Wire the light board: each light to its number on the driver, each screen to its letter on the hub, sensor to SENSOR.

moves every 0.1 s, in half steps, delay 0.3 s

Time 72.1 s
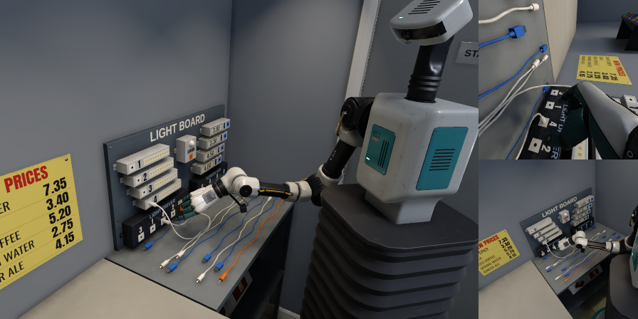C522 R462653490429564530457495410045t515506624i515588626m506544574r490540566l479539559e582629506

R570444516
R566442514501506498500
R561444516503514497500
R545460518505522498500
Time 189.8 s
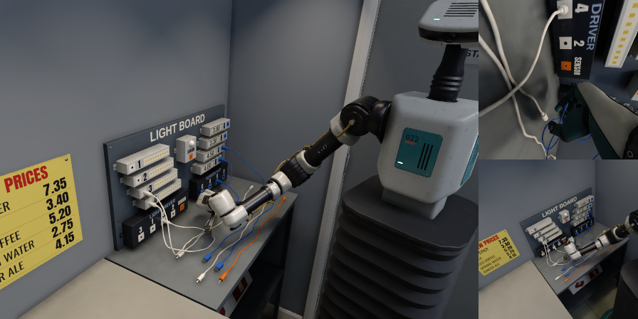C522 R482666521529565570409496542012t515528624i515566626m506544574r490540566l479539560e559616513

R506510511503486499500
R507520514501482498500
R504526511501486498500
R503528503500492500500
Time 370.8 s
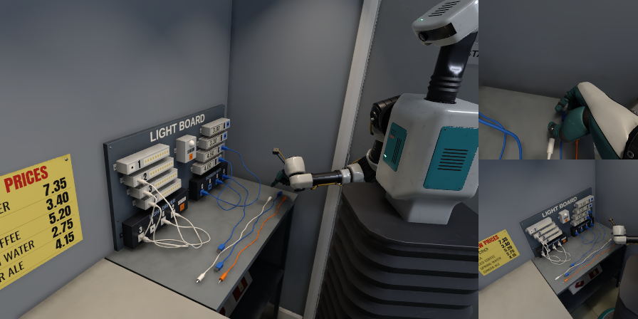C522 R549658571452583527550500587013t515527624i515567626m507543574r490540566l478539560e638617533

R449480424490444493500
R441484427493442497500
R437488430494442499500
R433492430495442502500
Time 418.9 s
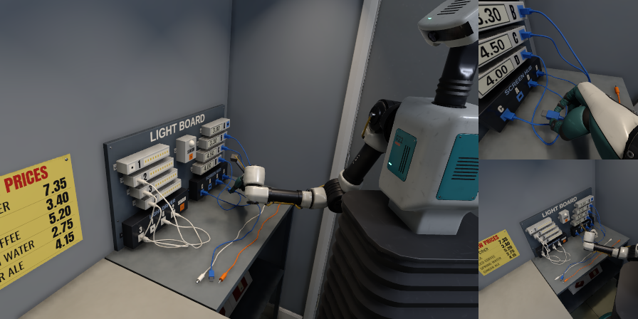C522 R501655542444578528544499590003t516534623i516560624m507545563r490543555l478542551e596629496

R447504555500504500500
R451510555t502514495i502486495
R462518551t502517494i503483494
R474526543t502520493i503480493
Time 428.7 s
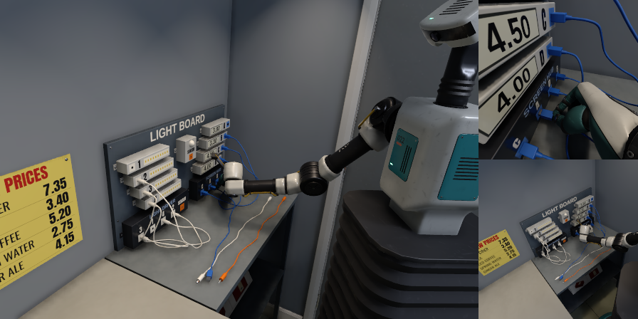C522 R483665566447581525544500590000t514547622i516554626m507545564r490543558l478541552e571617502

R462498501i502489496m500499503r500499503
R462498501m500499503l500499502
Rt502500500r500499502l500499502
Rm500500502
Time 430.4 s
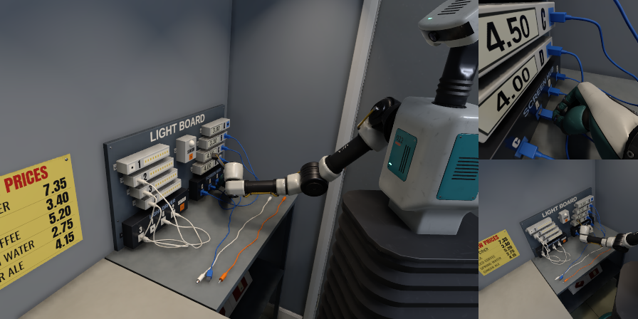C522 R483665565447581525543500590000t514545622i516555626m507543570r490541563l479539556e572618502

R470502498
R468500499
R463500499
R461500498
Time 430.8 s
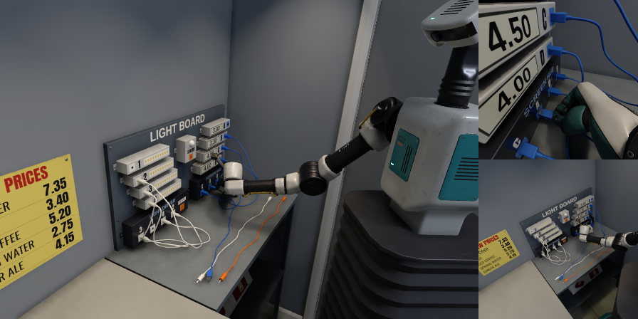C522 R483665566448581526544500590000t514546622i516554626m507543570r490541563l479539556e571617501

R459500499
hold
hold
hold
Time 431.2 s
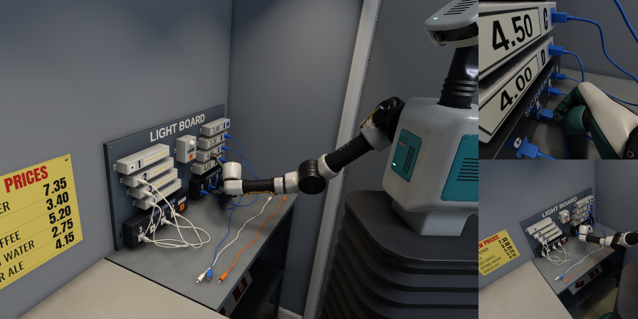C522 R483665565449582526545499590000t514546622i516555627m507544570r490541563l479539556e568615501

R479500493t502498501i502491497m500500501l500500501
R494500484t502492502i501498498m500500502r500500502l500500502
R498502486t501484503i500506499m500500503
Rt500483503i499508499m500500503r500500502l500500502
R500500496t500488501i500506498r500500502
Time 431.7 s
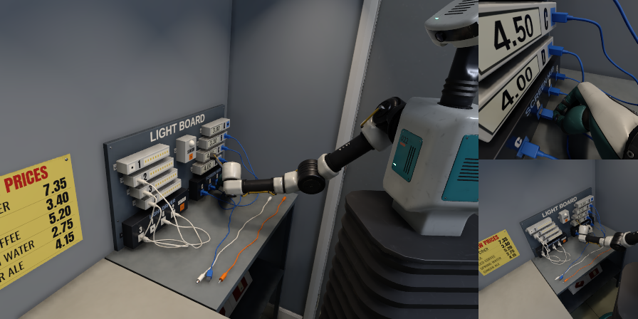C522 R483665565449582526545499590000t514547622i516556627m507543570r490541563l479539556e568615500

R504500502t500495500i500504499
R507500508l501500501
R508500510
R508498506
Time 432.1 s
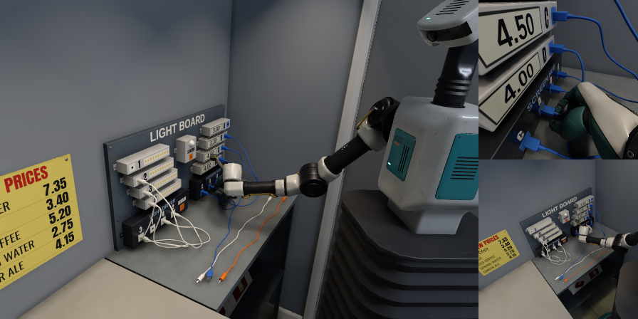C522 R482665563447581525543500590009t515530625i515564625m507544574r490541565l478539559e572618501

Ri500499500
hold
hold
hold
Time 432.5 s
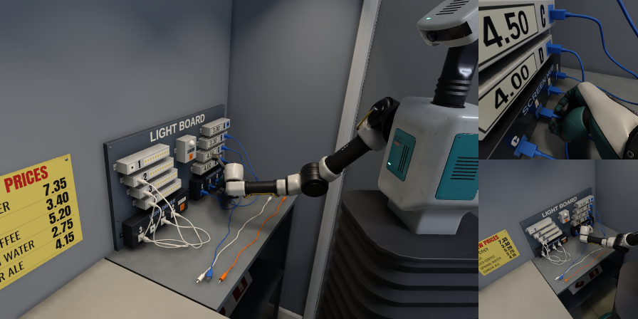C522 R484666565447581525543500590011t515529624i515566625m507544574r490541566l479539560e574618502

R498496499500502500500t500505500i500497500
R496496500
hold
Rt500504500i500497500
Rt500504500
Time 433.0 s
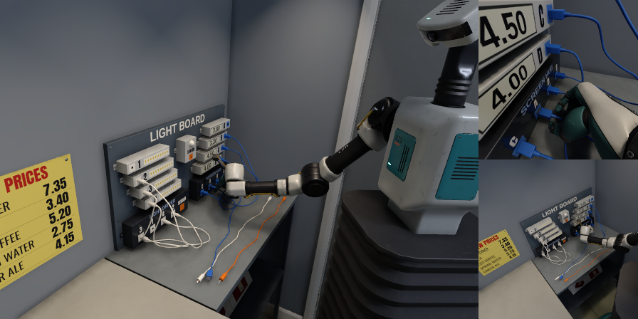C522 R484666565447581525543500590010t515530624i515565625m507544574r490541566l479539560e574618502

Rt500502500i500497500
Rt500498500i500497501
Ri500496501
R498494499t501505499i501496499
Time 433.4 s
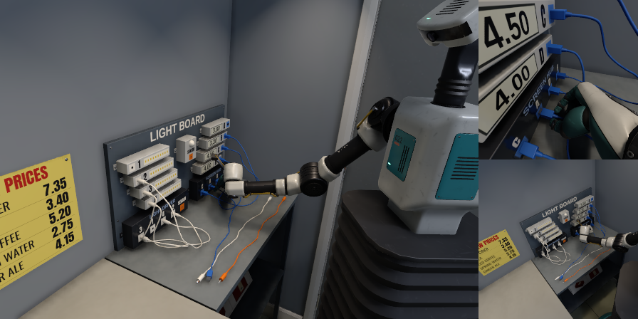C522 R483666566447581525543501590003t515535624i516561625m507543574r490541566l479539560e573618502

R496494498t501511498i501493497m500500498r500500498l500500498
R494496495m500500497r500500497
R492498494m500500497l500500497
R489496495t502508498i501493498m500500497r500500497
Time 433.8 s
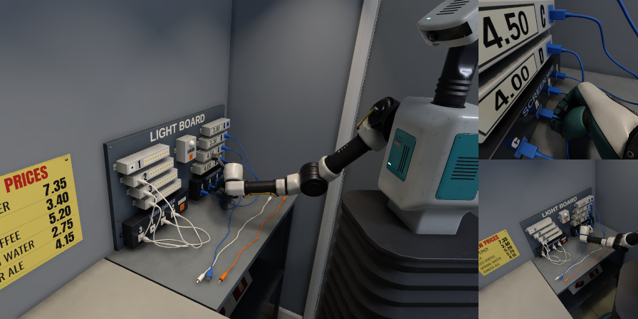C522 R483666566447581525544500590002t515534624i516558626m507544574r490541566l479539560e573618502

R488496497t502508497i502491497l500501498
R485496500t502509497i502489497
R480496500t502510497i502488496m500500499
R477494498502498501500t503511497i502487496
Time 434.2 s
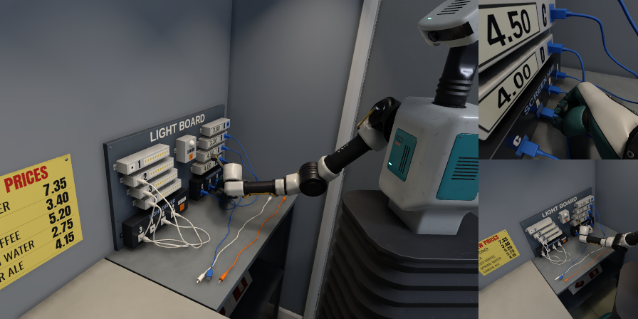C522 R483666565447581525544500590000t514539624i516560625m507544571r490541563l479539557e571617501

R474494499t504512496i503485495
R471494500t504512495i503483494m500500499r499501499l500500499
R470494499t505513495i503481493
R472494498t507514495i503480493m500500499
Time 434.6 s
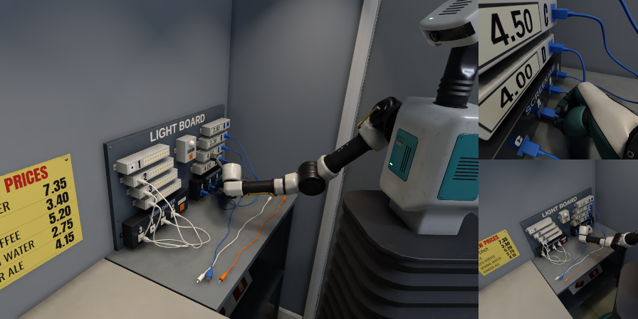C522 R482666565448581526544500590000t512540624i515561626m507544569r490541562l479540556e569616501

R474496499t509514495i504478492m500500499r500500499
R474496499t510515495i504477491l501500499
Rt510516495i504475491m500500498r500500499
Rt511517494i505474490
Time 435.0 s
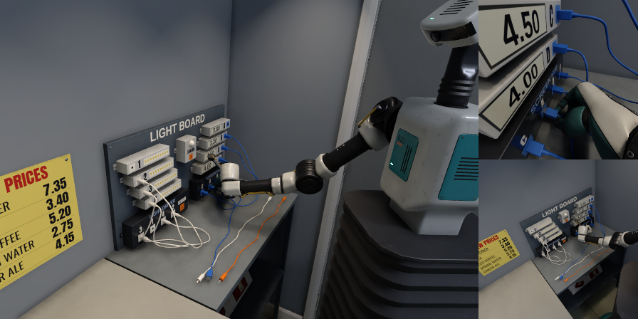C522 R481666565449582526544499590000t507542622i515563626m507544568r490541561l478540555e567615500

hold
Rt511518493i505472489r500501499l500501499
R482494496t511516494i505474490
R493494490t510504499i503485495m499500502r500500502l500500502
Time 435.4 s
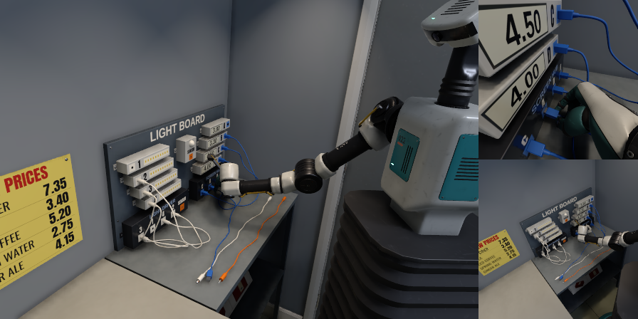C522 R480666565449582526545499590000t506543622i515564626m507544566r490541560l479540554e566614500

R499494488t509491502i498496498m499500506r500501504l501499504
Rt507486503i495501499r500498506l500499503
R500494496t507486503i497501499m500500506
R510496498m500500502r500498503l500500502
R519496502t501497500i499497498m500500502
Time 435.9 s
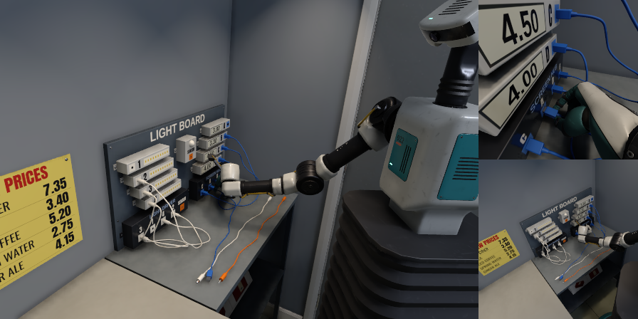C522 R481666565448581526544500590000t509541622i518564626m506544569r490542561l479540555e568616500

R523496504t499500500i499497499r500500501
R520494505i500498500l500499501
Rt499501500i500500501
hold
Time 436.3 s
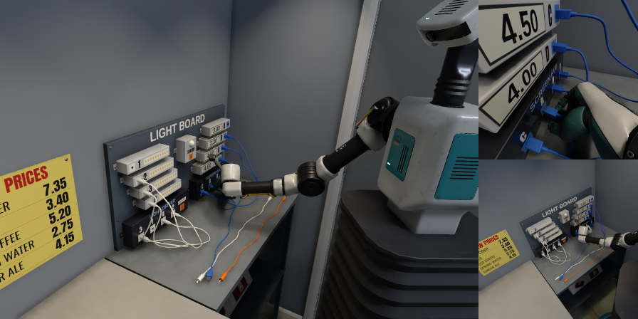C522 R481666564447581526543500590012t516528625i515566625m506544574r490540566l478540558e571617501

Rl501500501
hold
Rt500506500i500493500
R499496497
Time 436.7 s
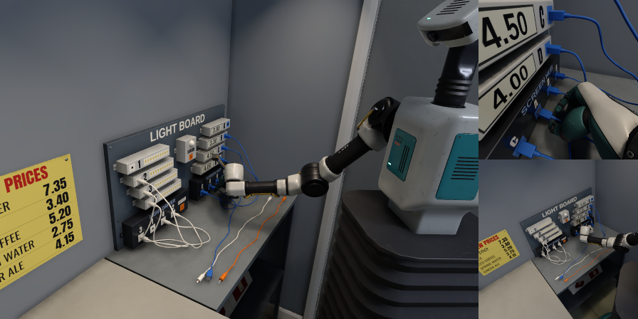C522 R484666565447581526543500590011t515528625i515565626m506544574r490540566l478539559e573618502

R495496496t500506500i501493500
Rt500506500i501493500
Rt500505500i501493500
R501496498499500502500i500498499
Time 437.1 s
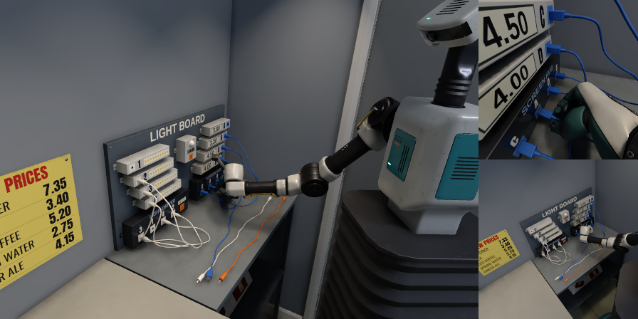C522 R484666565447581526543500590005t515533625i515560626m506544574r490540566l479539560e573618502

Rt502515495i503482494m500500499r500500498l500500499
Rt503529488i506469486m500500497r500500497l500500497
R499496497500500500500t505538481i508462479
R495496498m500500497r500500497l501500497
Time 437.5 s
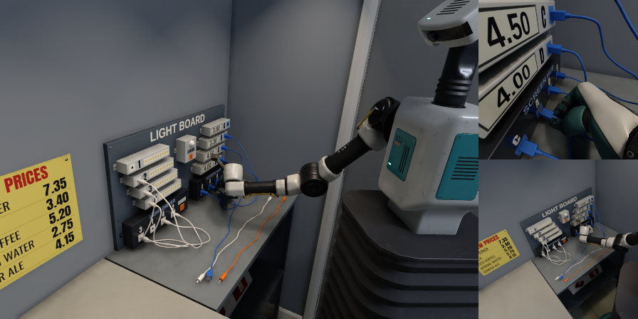C522 R483666565447581526543500590000t514536625i516557627m506544574r490540566l479539560e573618502

R492496499m500500497r500500497l501501498
R491494500t504536482m500500497r500500497l501501498
Rm500500497r500500497l500500498
R488494501
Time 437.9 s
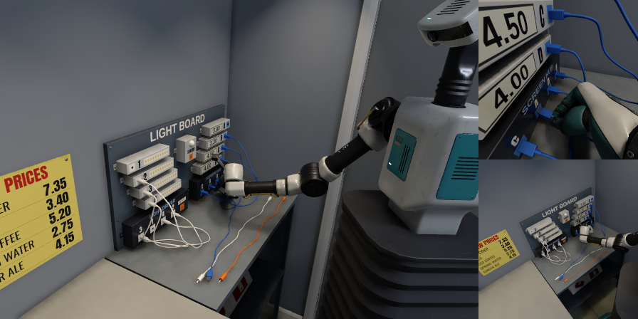C522 R484666565447581526544500590000t516538625i516552626m506544571r490540563l479539557e573618502

R484494502m500500497r500501497l500500498
R479494502
R475494502m500500497r500501498l500501498
R471492502
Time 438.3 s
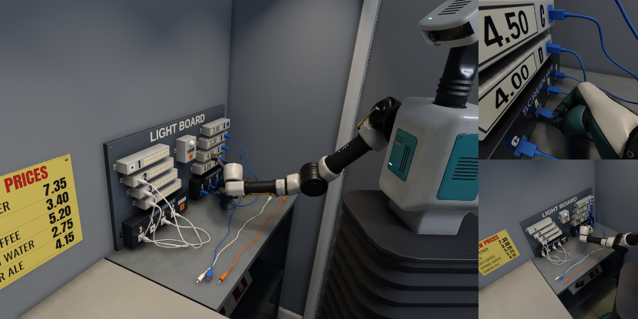C522 R484666565448581526544500590000t515538625i516552626m506544568r490540560l479540554e572618501

R469492501m500501498r499501499
R464492501
R461492504m500501498r500501499l500501499
R459490503
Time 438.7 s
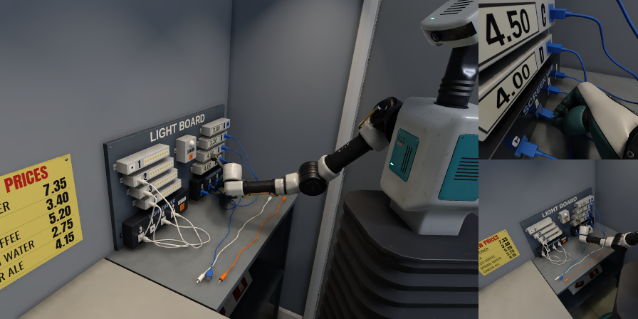C522 R483666565448582526545500589000t515538625i516553626m506544565r490541557l479541552e570616501

R458490505
R458490505r499502499
hold
hold
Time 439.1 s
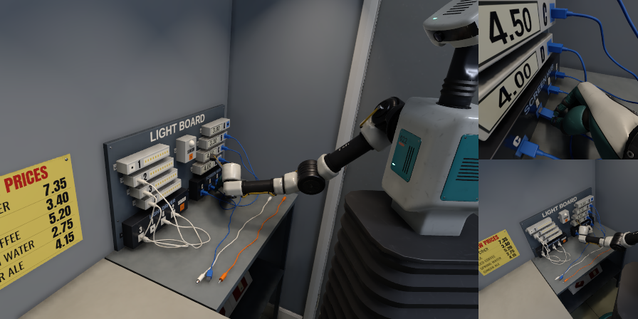C522 R483666565449582526545500589000t514539625i516553626m506545563r490542556l478542551e567615500

R477490496t505531485i507468483m500500501r500500501
R494490489t503515493i503484492m500499505l500499501
R499494488t501496499i500503498m500497508r500498505l501499504
R500494491t500488500i499509499m500499506r500497509l501498505
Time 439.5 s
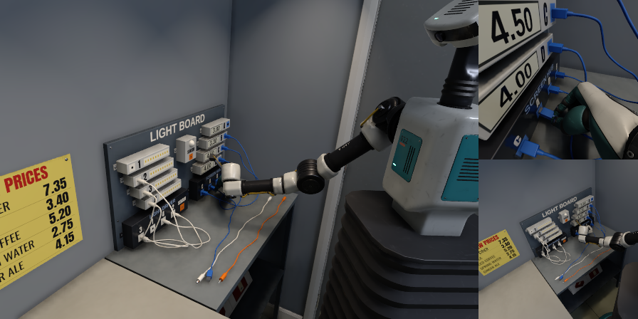C522 R483666565450582526546499589000t514539625i516554626m506545562r489543556l478542551e567615500

R500494496t499486501i499509499
R504492502t499490501i499508499m500500502
R507494510t500497500i500506499m500500502r500500502l500500502
R508496510m500500502
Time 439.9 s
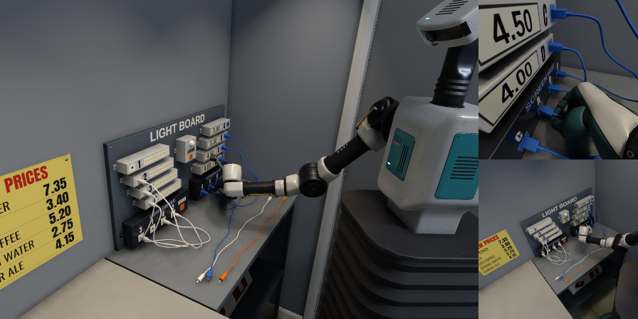C522 R483666564447581526544500590003t515534624i515561625m506543570r490540563l479540555e572618501

Ri500499501m500500502l500500502
Ri500497501m500500502l500500502
Rm500500502
hold
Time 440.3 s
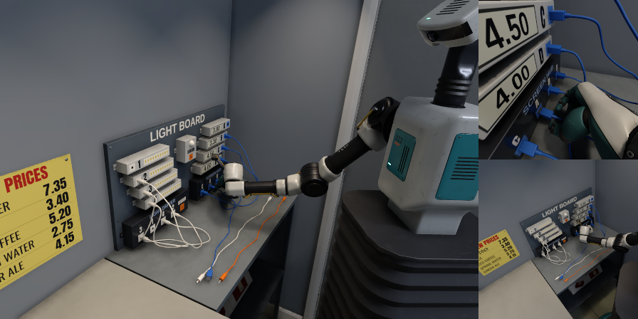C522 R484666565447581525544500590013t515528624i515568624m506544572r490540566l478540558e573618502

Rl501499501
R503496499
Rt500503500i500496500
R501494498
R497494497t500504500i500495500
Rt500503500i500495500
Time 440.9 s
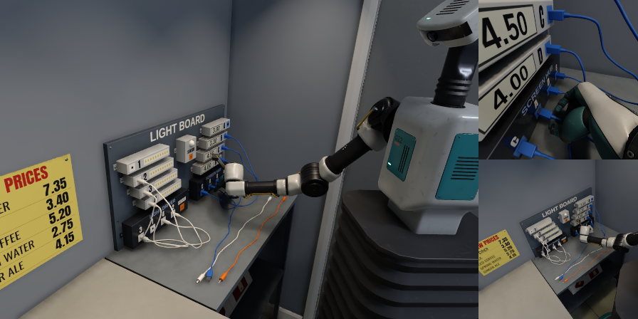C522 R484666565447581525543500590011t515528624i515565625m506543574r490540566l479539560e573618502

Rt500503500i501495500
Rt500503500i501495500
Rt500503500i500498500
Rt500503501i500500499
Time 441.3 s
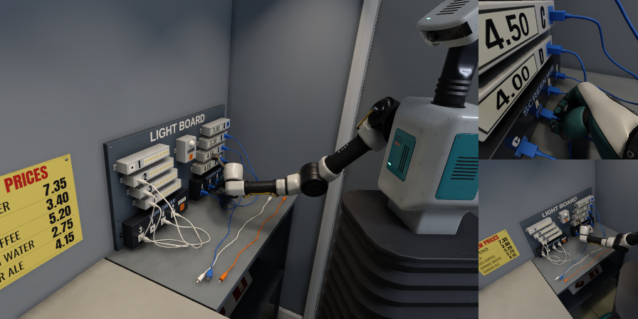C522 R483666565447581525544500590005t515532624i516560626m506543574r490540566l479539560e573618502

Rt500504500
R496496498t500505499i501492498l500500499
R494496499t502513495i503484495m500500497r500500497l500500498
R496494500t502513494i503482494l501500497
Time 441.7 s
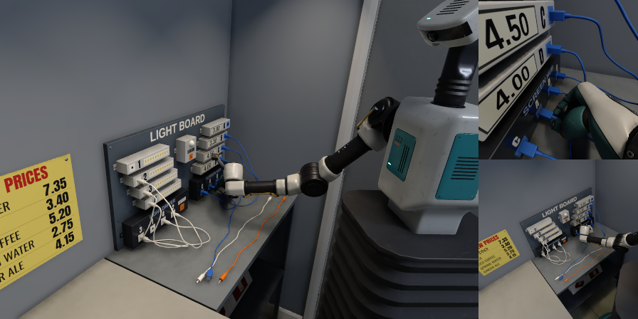C522 R483666565447581525544500590001t515535624i516558626m506543574r490540566l479539560e573618502

R495494502t503517493i504479492m500500497r500500497
R490494502t502518493m500500497r500500497l501501497
R487494501500498500500t502518493i504480491m500500497r500500497
R480494500t502519493i504480491m500500497r500500497l500500498
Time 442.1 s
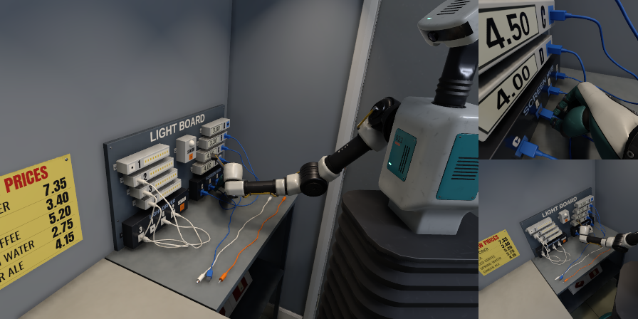C522 R483666565447581526544500590000t515537624i516555625m506544572r490540564l479539558e572618502

R478494501t502520492i504478490m500500497r500501497l500500498
R474494499t503521491i505477489m500500497
R470492499t504522491i505475488l500501499
R467492500t504523490i505474487m500501498r500501499l500501499
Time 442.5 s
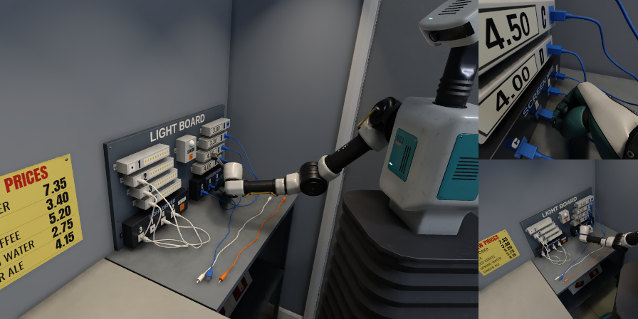C522 R483666566448582525544500590000t515538623i516553625m506544568r490540561l479540555e571617502

R464492501t503520492i504477489
R462492501t503514495i504481493r500502499
R468496499t502509497i502486495m500500501r500501501
R468496499t502507498i502487496m500499502l500500501
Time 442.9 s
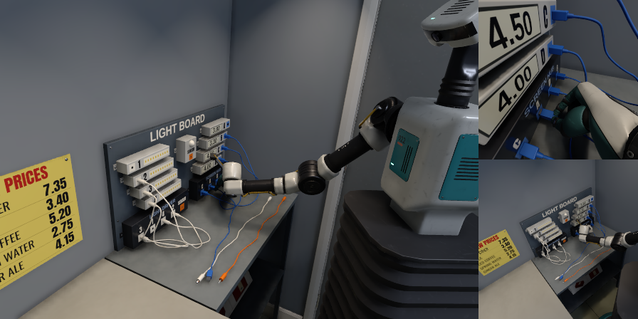C522 R483666566449582526544500590000t514539623i516554625m506544565r490541559l479540553e569616501

Rt502508498i503485495m500499503r500499502l500500502
Rt502510497i503484494
Rt502511496i503482493
Rt502512496i503481493
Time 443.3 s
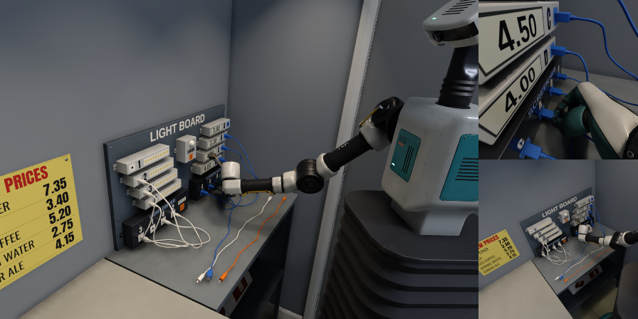C522 R482665566449582526545499589000t514540623i516555626m506544566r490542559l478541553e567614501

R476496496t502510497i503484494r500500501
R492496490t502501499i501494497m500500502r500500502l501499502
R499498487t501490501i500506499m500501504r500499505l501499504
Rt500486501i499509499m500501504
R500494489t500485502i499509499m500500502l500499502
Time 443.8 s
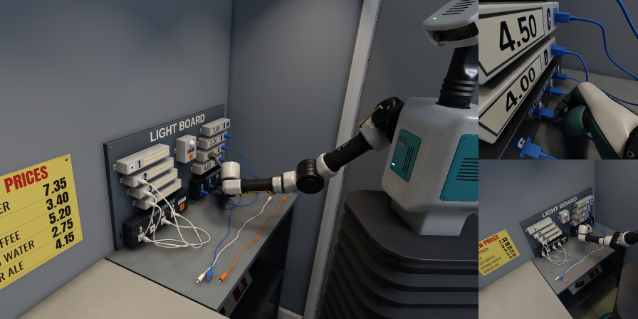C522 R482665566449582526545499589000t514541623i516556627m506544568r490541560l478540555e567615500

R504490491t500493501i500507499m500500502r500500502l500500502
R515484491l500500501
R527476488i500501500
R538466484t500501500i500499501m500499501
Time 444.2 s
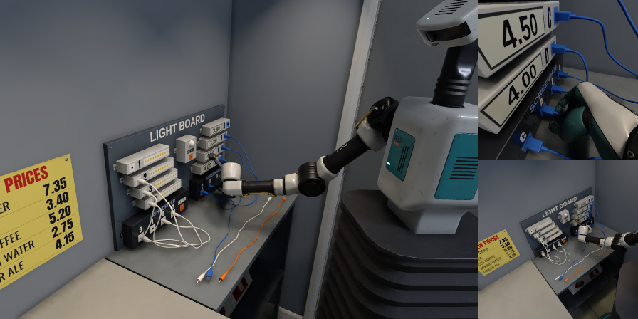C522 R481665564447581525543500590013t515528624i515566625m506544572r490540565l479539559e571617501

R544462480i500498501
R539466482
R523480488i500498500
hold
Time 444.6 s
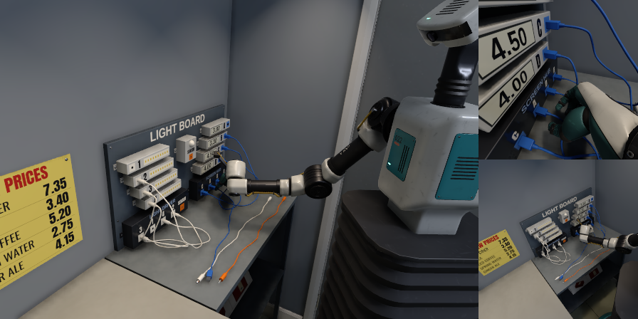C522 R487661562447581525543500590014t515527625i515568626m507544574r490540566l479539560e577620502

hold
hold
hold
R507484485
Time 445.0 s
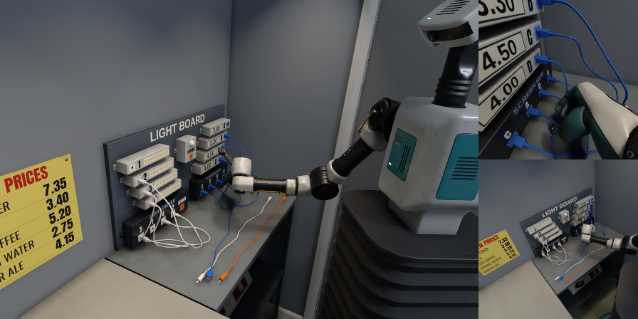C522 R491658560447581525543500590013t515527625i515566626m507543574r490540566l479539560e583622504

R514470469
R521460448500494500500
R521462433498484499500
R512476415497466497500
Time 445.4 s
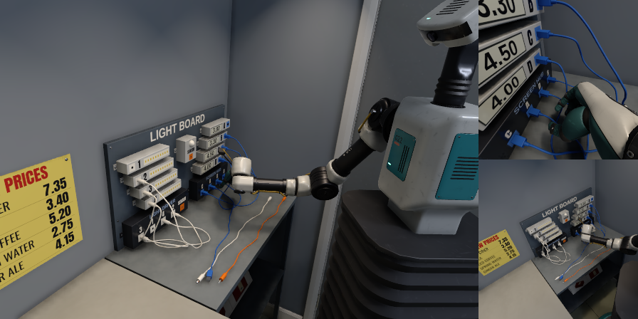C522 R491656559447581525543500590013t515527625i515566626m507543574r490540566l479539560e583622504

R499492405495452496500
R485500401495444498500
R478500402496442498500
R474500403496440498500
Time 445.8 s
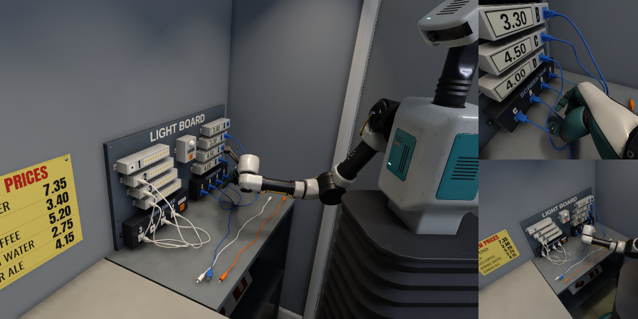C522 R494651544445582516529501596013t515527625i515566626m507543574r490540566l479539560e590626502

R472500406496440500500
R476498421496450500500
R481498439497462501500
R490496465497478501500
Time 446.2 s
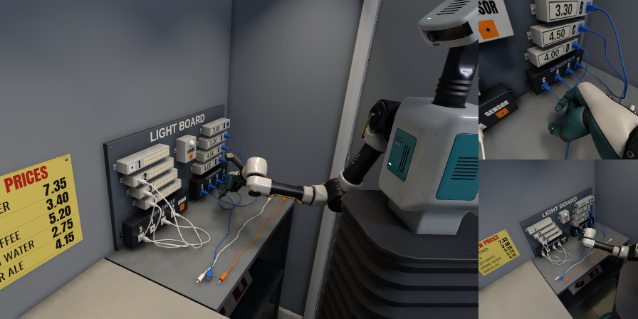C522 R489651525445583492490504599013t515527625i515566626m507543574r490540566l479539560e596629497

R497498483
hold
hold
hold
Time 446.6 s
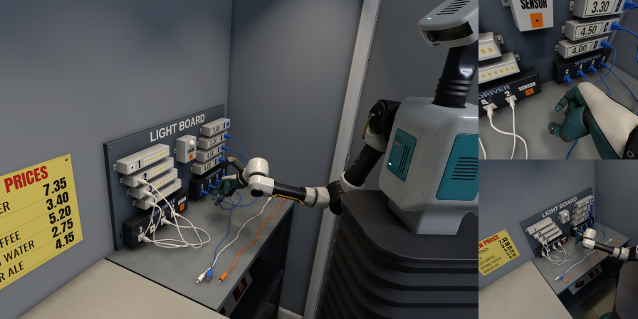C522 R485652514448583478468506595013t515527625i515566626m507543574r490540566l479539560e597630494

hold
hold
R499498497
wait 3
B499500501
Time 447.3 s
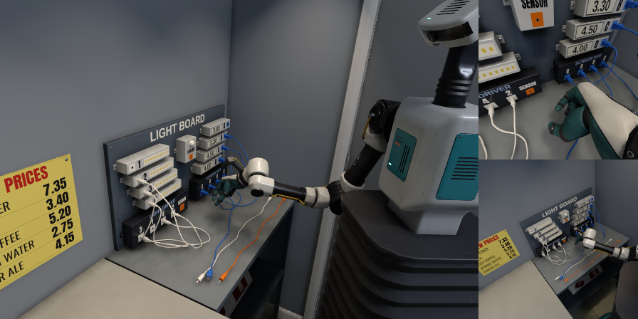C522 R485652514448582477468506594013t515527625i515566626m507543574r490540566l479539560e597630494

B493505506
B481513516
R506494496 B470520525
B466522528
B470520525
